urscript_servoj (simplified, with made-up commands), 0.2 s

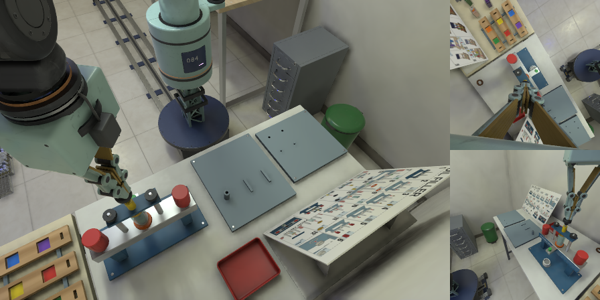R joints 31 43 64 0 72 100, 840 -479 315, 0 0 -100, -76 65 0, 0. Torso joints 153. Base. Camera 1126 -412 764, -48 28 -83, 50 86 0
servoj([0.5339, 0.7535, 1.1196, 0.0012, 1.2645, 1.7383])
rq_move(255)
set_torso([0.153])
set_base([0.000, 0.000, 0.0000])

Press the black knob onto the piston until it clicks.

servoj([0.5352, 0.7424, 1.0841, 0.0012, 1.3110, 1.7370])
rq_move(197)
set_base([0.000, 0.000, 0.0001])
